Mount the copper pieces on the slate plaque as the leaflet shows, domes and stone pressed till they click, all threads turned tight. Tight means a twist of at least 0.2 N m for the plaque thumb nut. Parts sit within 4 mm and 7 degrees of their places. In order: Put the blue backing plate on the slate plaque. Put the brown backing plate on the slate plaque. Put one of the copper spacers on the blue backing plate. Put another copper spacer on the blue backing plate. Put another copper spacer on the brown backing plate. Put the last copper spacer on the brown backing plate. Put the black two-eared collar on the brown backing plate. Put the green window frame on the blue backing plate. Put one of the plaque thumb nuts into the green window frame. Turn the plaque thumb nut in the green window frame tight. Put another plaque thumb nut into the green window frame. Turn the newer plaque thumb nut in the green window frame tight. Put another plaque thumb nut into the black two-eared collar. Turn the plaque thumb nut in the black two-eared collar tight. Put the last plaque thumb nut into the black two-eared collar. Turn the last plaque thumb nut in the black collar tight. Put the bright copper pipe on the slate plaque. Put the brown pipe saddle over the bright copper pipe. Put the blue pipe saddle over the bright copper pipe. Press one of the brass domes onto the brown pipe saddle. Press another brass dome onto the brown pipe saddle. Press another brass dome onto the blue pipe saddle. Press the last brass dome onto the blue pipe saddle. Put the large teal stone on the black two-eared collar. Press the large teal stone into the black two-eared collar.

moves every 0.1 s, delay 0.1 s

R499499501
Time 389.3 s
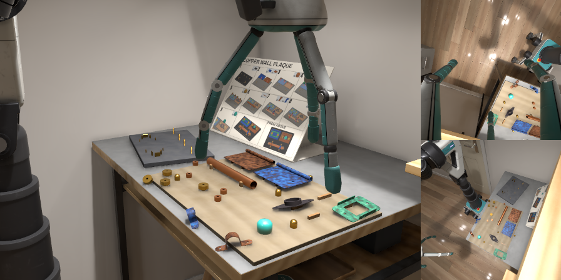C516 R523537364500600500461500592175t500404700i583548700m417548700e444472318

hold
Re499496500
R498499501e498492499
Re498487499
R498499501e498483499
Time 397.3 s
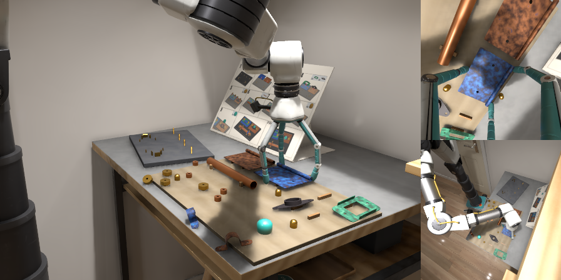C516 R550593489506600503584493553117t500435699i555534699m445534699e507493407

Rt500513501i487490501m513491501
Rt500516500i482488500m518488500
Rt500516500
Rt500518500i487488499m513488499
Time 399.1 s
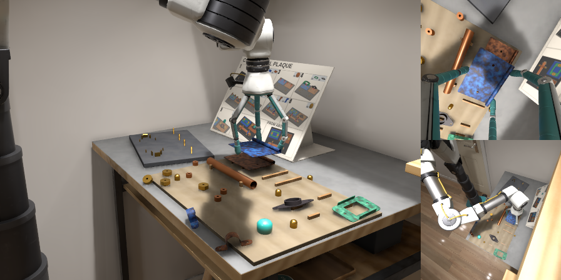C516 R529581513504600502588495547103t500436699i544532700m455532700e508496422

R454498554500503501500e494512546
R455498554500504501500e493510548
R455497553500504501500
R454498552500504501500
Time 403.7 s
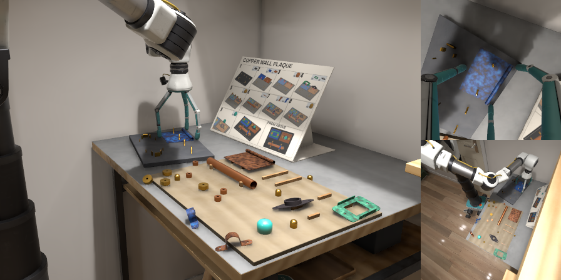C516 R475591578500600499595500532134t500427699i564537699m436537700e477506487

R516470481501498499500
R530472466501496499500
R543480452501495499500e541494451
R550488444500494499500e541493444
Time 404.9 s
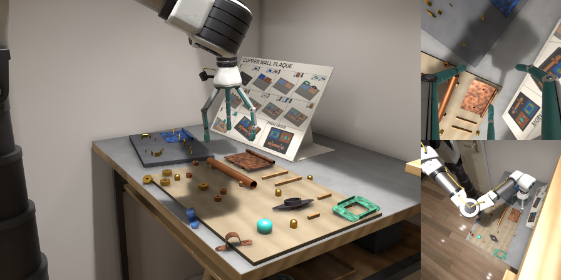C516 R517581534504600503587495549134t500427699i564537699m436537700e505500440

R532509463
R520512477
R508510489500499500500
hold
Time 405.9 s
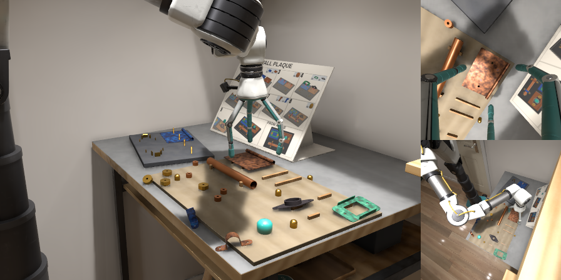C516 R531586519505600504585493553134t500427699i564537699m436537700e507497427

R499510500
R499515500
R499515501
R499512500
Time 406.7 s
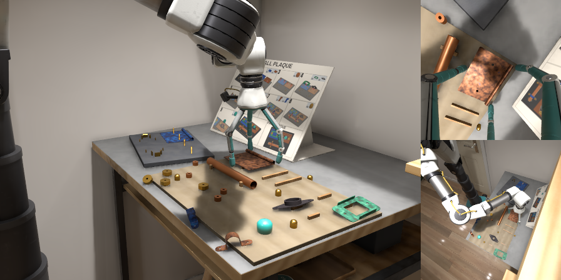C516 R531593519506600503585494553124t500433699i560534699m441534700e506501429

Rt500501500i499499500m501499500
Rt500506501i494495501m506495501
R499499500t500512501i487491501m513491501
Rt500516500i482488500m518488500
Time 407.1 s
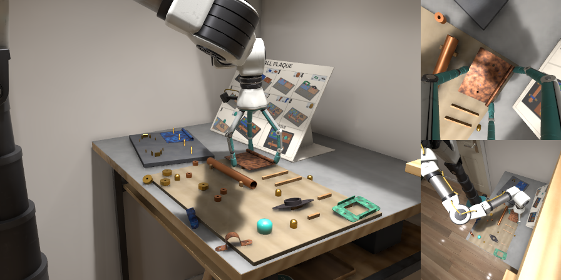C516 R531593519506600503585494553114t500435699i553533700m447533700e506501429

Rt500516500
Rt500519499i487488499m514488499
hold
hold
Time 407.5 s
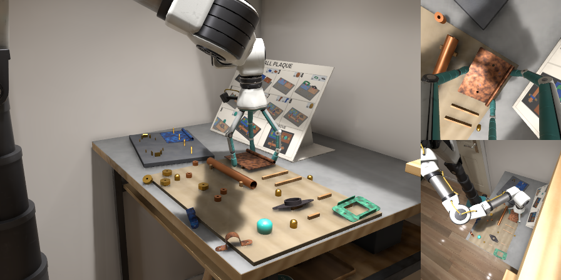C516 R531593519506600503585493553103t500436699i544533699m455532700e506501429

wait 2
R499492500
R498485501
R492475505500502501500
R482469510500504501500
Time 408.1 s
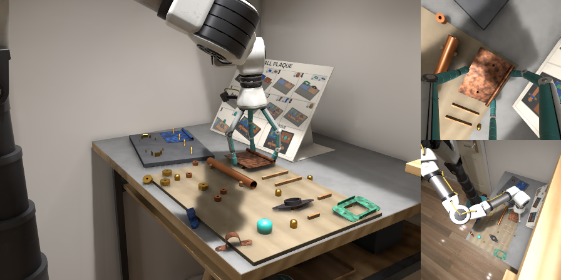C516 R531591519506600503585493553103t500436699i544533699m456533700e506500429

R466470519500506502500
R452476528499507502500e499501521
R442485534499508502500e495506529
R438491536499509502500e492510534
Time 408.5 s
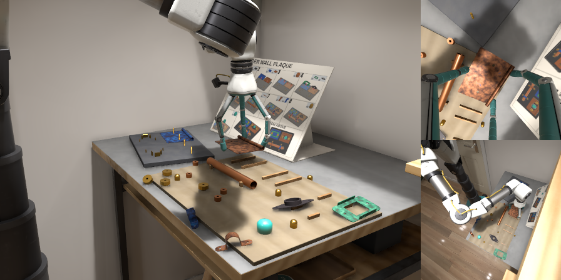C516 R522582524504600503588495548103t500436699i544533699m456533700e507499432

R436496537499509503500e488514537
R436499537499509503500e485515538
R442504533499508502500e484515536
R450507528499506502500
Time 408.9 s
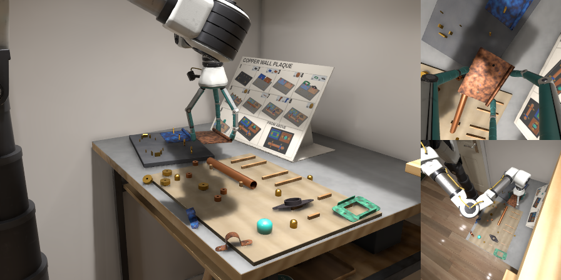C516 R501581536501600501592498539103t500436699i544533699m456533700e503503444

R465511519
R479513511
R491510504
hold
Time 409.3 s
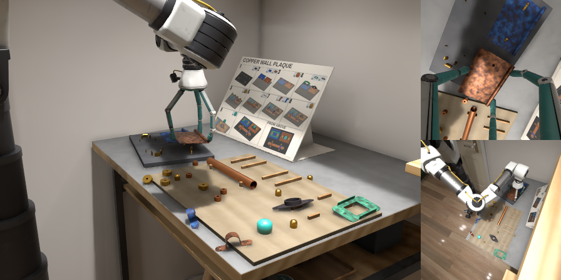C516 R487585544500600500594500534103t500436699i544533699m456533700e497508453

hold
hold
hold
R499498500500501499500
hold
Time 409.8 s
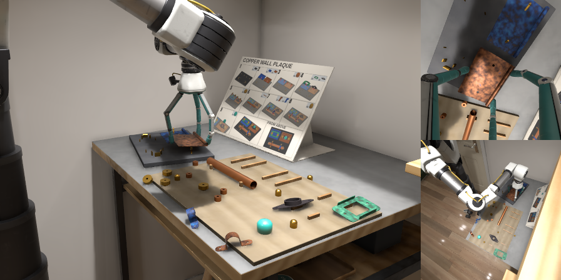C516 R487586544500600500594500533103t500436699i544533699m456533700e497508453

R498500500
R498502500
R498503500
R499504500
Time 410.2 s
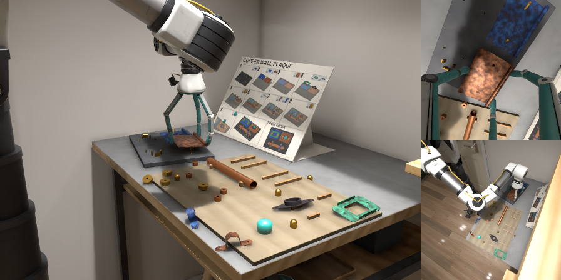C516 R487587544500600500594500533103t500436699i544533699m456533700e497509453

R499504499
R499505499
R499505500
R499504500
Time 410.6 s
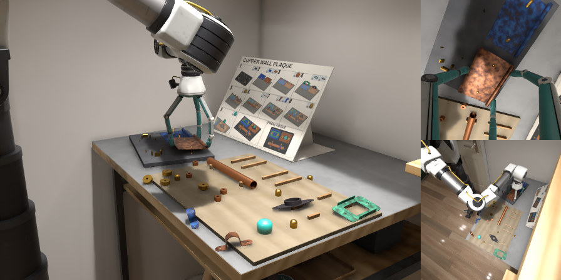C516 R487589544500600500594500533103t500436699i544533699m456533700e496510453

R499504500
R499504500
R498504500t500515501i493490500m507490500
Rt500506501i503496501m497496501
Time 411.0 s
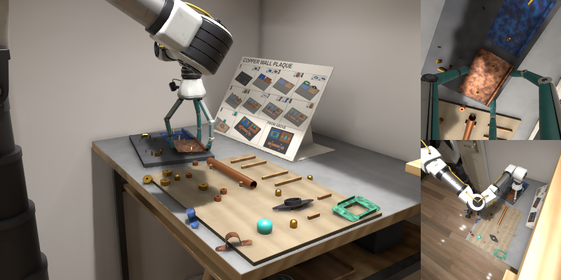C516 R487591544500600500595500533103t500436699i544533699m456533700e496510453

Rt500495501i515502500m486502500
Rt500491501i518505500m482505500
Rt500491500i519504499m481504499
Rt500495499i509503499m490503499
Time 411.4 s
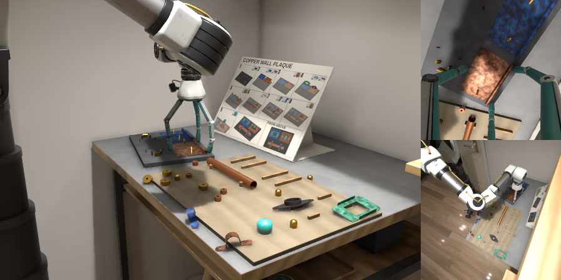C516 R487591544500600500594500533131t500428700i562537700m439537700e496510453

Ri502500500m498500500
Rt500501500m501500500
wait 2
R499489499
R499480496t500503500i498499500m502499500
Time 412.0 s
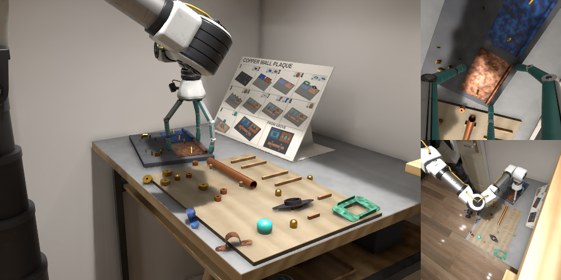C516 R487591544500600500594500533134t500427699i564536700m436537700e496510453

R501471483500499500500t500509500i493496500m507496500
R502471467t500512500i490494500m510494500
R504478449500498500500t500512500i490494500m510494500e519487451
R504488437500497500500t500512500i490494500m510494500
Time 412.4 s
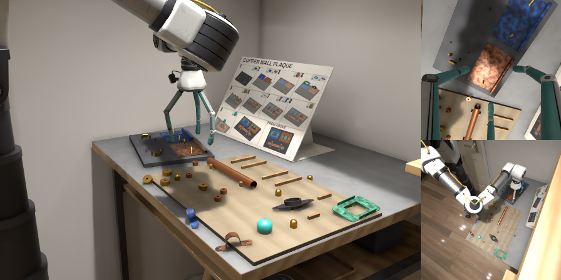C516 R487583538501600500594499534115t500437699i556532700m444532700e499508448

R504498436499497500500t500512500i490494500m510494500
R503504443499497501500t500512500i490494500m510494500
R502510461t500512500i490494500m510494500
R501513478t500512500i489494500m510494500
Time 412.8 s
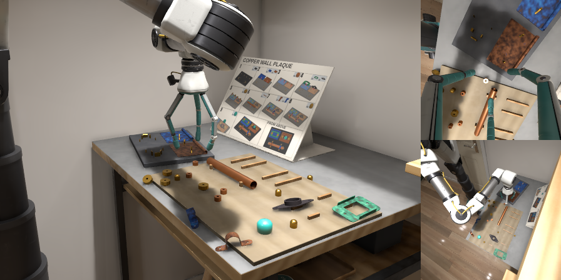C516 R490582517500600501593499537086t500453699i544525700m456525700e504505429

R499511491t500512500i489494500m510494500
Rt500512500i489494500m511494500
Rt500512500i489494500m511494500
Rt500512500i489494500m511494500
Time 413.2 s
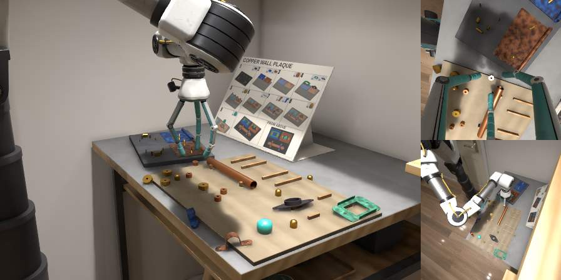C516 R490586513500600500593500537051t500470700i529516700m471517700e503505423

Rt500505500i489494500m511494500
Rt500505500i495497500m505497500
Rt500503500i496497500m505497500
Rt500504499i496498499m504498499
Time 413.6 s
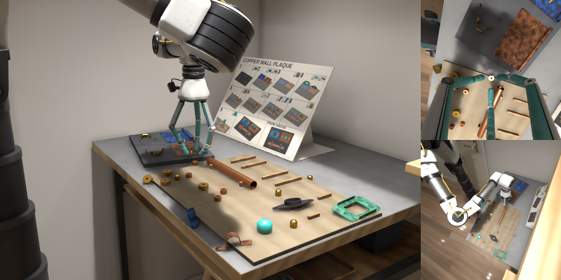C516 R490586513500600500593500537032t500479699i519511700m480511700e504505423

R499501500t500501500i499500500m501499500
R500506501i499500500m501500500
R500511501
R500515501500500499500
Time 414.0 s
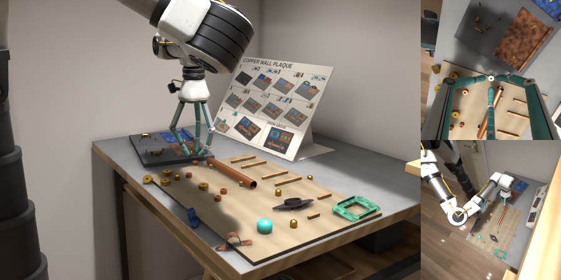C516 R490588513500600500593500537028t500480699i517510699m483510699e503506424

R499515500
R499512500
R499508500t500504500i497498500m503498500
R498505500t500505500i496497500m504497500
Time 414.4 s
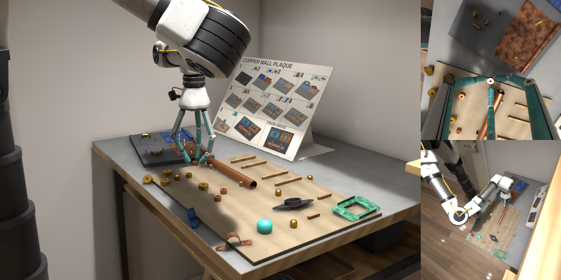C516 R490592513501600500593500537026t500480699i517510699m483510699e502508424

Rt500505500i496497500m504497500
Rt500505500i496498500m504497500
Rt500505500i496498500m504497500
Rt500505500i496498500m504498500
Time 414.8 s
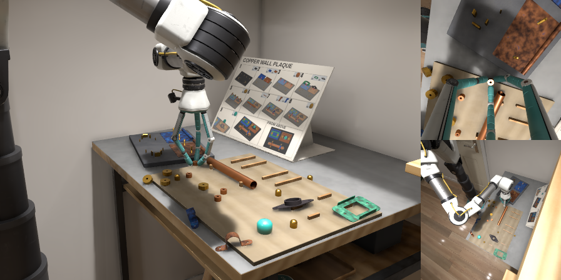C516 R490593513501600500593500537014t500487700i512507700m488507700e502508424

Rt500501500i499500500m501500500
Rt500504498i494497497m506497497
Rt500508496i489493495m511493495
Rt500511496i486491494m515491494
Rm514492495
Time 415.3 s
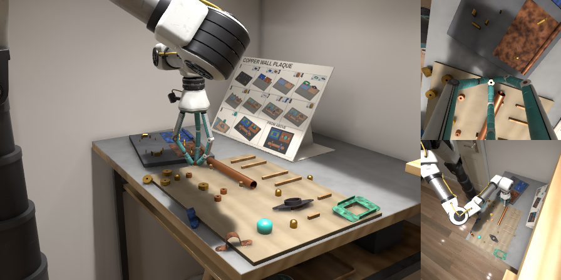C516 R490593513501600500593499537011t500489699i511506699m489506699e502508424

R499491501
R499481502i486492494m513494495
R495471514
R489467530e504493528
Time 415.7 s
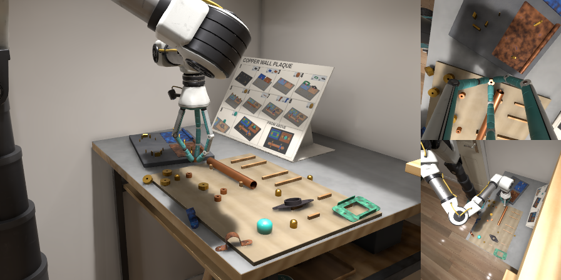C516 R490589515501600500593499537010t500489699i511506699m490505699e503507425

R484471550500501500500e499498548
R480479564e493501562
R477488571500502500500e486505570
R476494574e481504572
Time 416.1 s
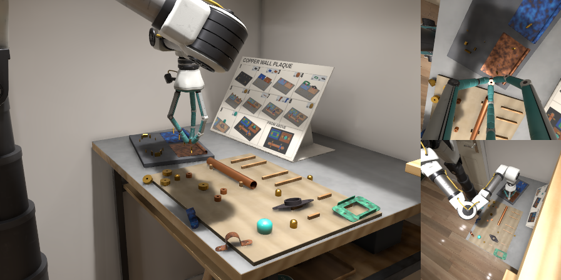C516 R484581534500600500593500536010t500489699i511506699m490505699e500507444

R476497575e476502572
R476498575500501500500e472498571
R476498575e467494571
R476499574501502499500e463491570
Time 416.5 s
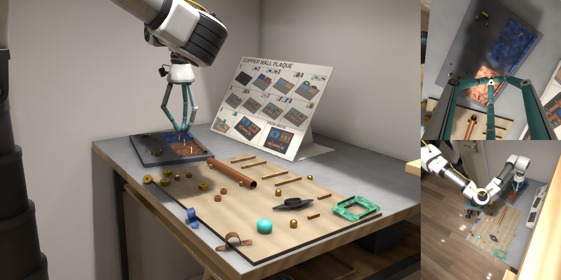C516 R476581559500600499594501535010t500489699i511506699m490505699e491507470

R477500570
R479502565
R484506550501501500500
R488510533
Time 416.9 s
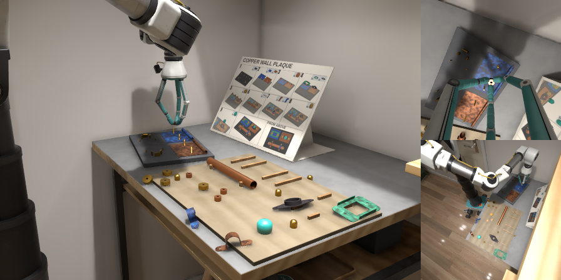C516 R469582582500600499594501533010t500489699i511506699m490505699e476503491

R494509517
R497505507t500509497m514495494
R499502501501500499500
hold
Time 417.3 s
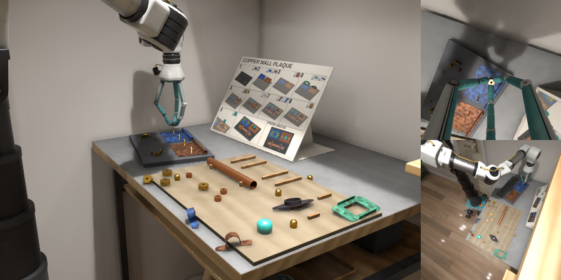C516 R468585586500600499594501533010t500489699i511506699m491506699e472502495

hold
hold
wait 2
R498501499
R498503499
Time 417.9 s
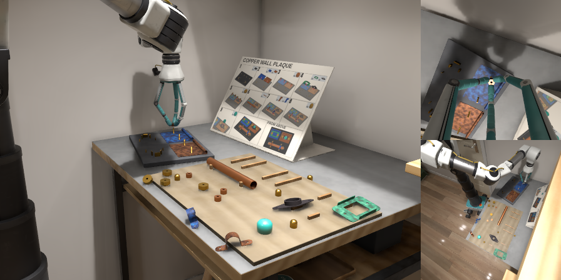C516 R468585586500600500594500533010t500489699i511506699m491506699e472503494

R498505499
R498505500m513494495
R498505500
R499505500
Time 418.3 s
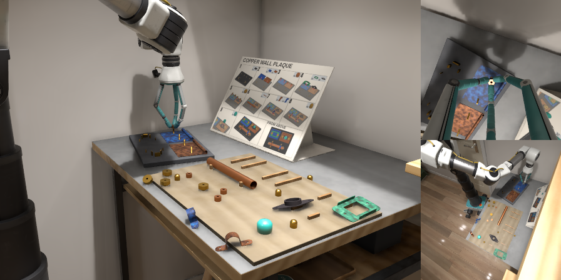C516 R467587586500600500594500533010t500489699i511506699m491506699e471503494

R499506500
R499506500
R498506500t500506498i490495496m508496497
R498506500t500501499i498499499m502499499
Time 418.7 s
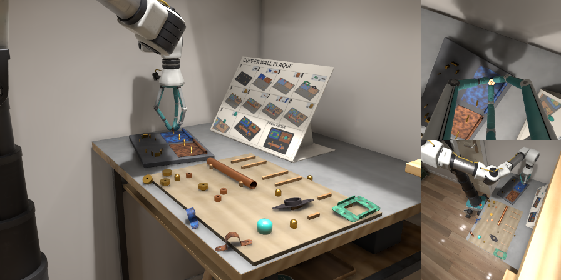C516 R467589586500600500594500533010t500489699i511506699m490506699e470504495

R499506500t500499500i501500500m500501500
Rt500498500i502500500m499501500
R499501499t500498500i502501500m499501500
Rt500498500i502501500m498501500
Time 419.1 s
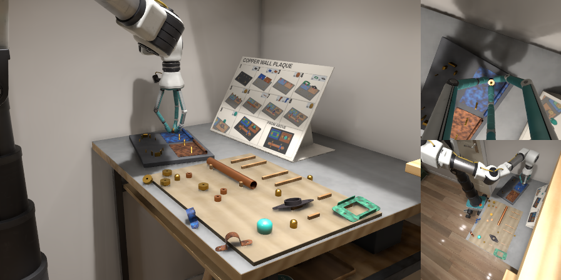C516 R468591586500600500594500533014t500487699i513507699m489507699e469505495

Rt500494500i504503500m495503500
Ri504503500
Rm496502500
Rt500498500
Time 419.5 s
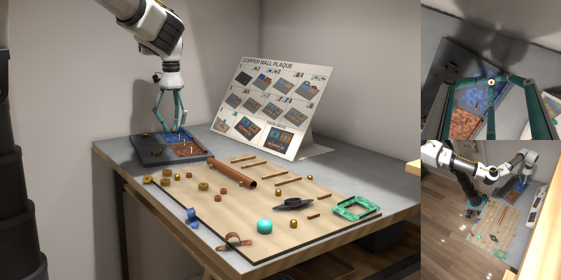C516 R467591586500600500594500533026t500481699i517510699m483510699e470505495

hold
R499491498t500499500
R499480496t500499500
R503473480501503500500t500501500i497498499m503498499e527498479
R506473459500506500500t500499500i500500501m499500500e539504460
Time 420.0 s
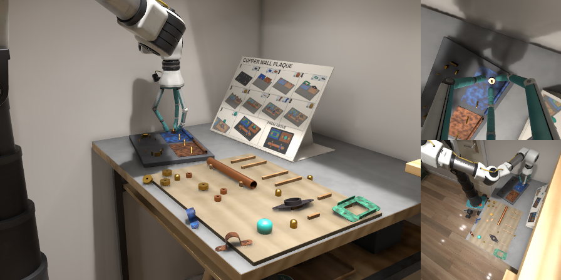C516 R468587585500600500595500533028t500479699i517510699m483510699e473504492

R511479438500509500500t500501500i498499500m502499500e546511442
R513487426500511500500t500499501i501501501m498501501e543515433
R514493421500512500500t500501500i497498499m502499500e538515428
R514497419499512500500t500500501i501500500m499500501
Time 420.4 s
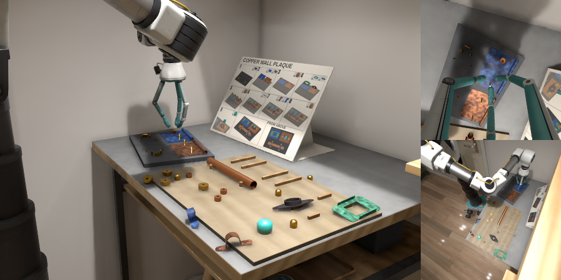C516 R471581569501600501597499524026t500480699i516509700m484510699e485507477

R514498418499512501500m499500500
R514499419499512501500i502501500
R514499419499513501500i501501500
R514499419499513500500e516494422
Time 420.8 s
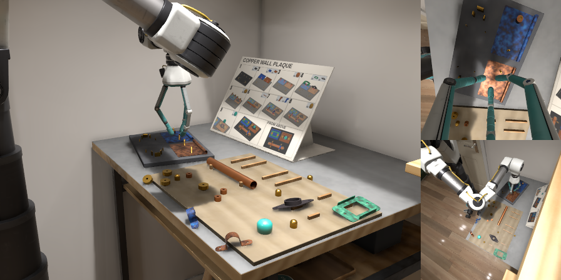C516 R477581538500600502600500508027t500480700i517509699m483510699e497512444

R513500419498512500500e514488421
R513500419498512500500
R512503423499511501500
R512505428499510500500
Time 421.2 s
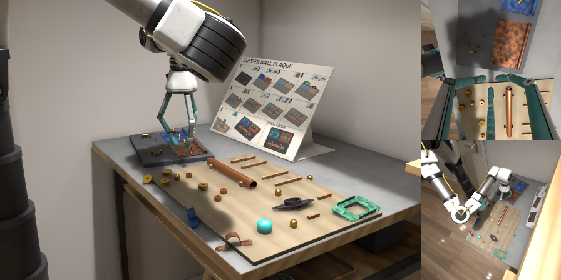C516 R483581510500600501600500494027t500480700i517510699m483510699e501508417

R509509444
R505513464499504500500
R502512482
hold
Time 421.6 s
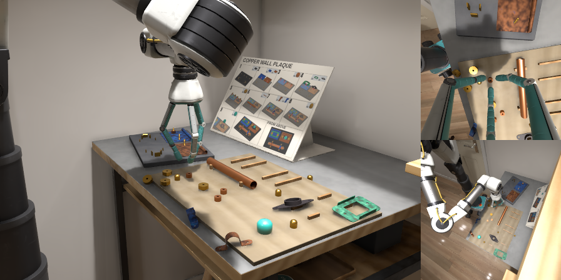C516 R486585492500600501599500486027t500480700i517510699m483510699e501503402

hold
hold
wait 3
R499499501
hold
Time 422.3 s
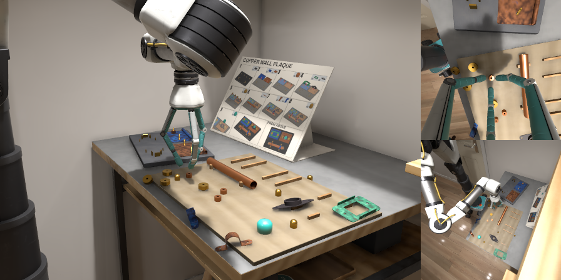C516 R487586491500600500599500486027t500480700i517510699m483510699e500503401

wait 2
R499504500
R499510500
R499515500500499500500
R499515500
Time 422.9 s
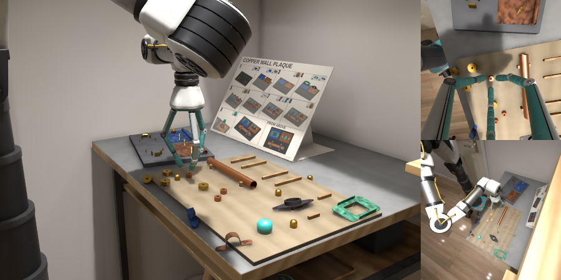C516 R487588491500600500599500486027t500480700i517510699m483510699e500504402

R499513500
R499509500t500504499i498499500m502499500
R499505500t500506499i496498500m504498500
R499503500t500506500
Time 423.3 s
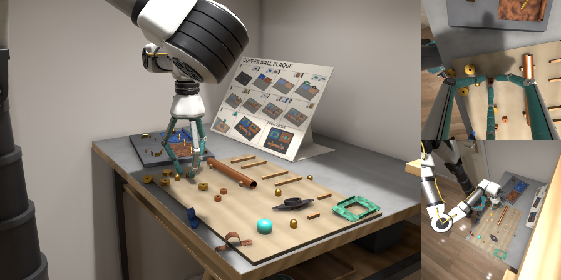C516 R487593491500600500599500487025t500482699i516509699m484509699e499506402

Rt500504500i496498500m504498500
Rt500504500i496498500m504498500
Rt500505500i496498500m504498500
Ri496497500m504498500
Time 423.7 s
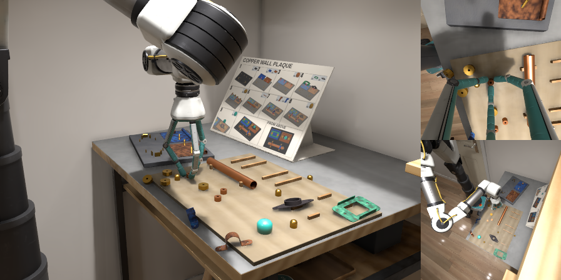C516 R487593491500600500599500487015t500487699i512507699m488507699e499506402

Rt500502499i497498499m503498499
Rt500505497i492495496m508494496
Rt500510496i487492494m513492494
Rt500511496i487492494m514492494
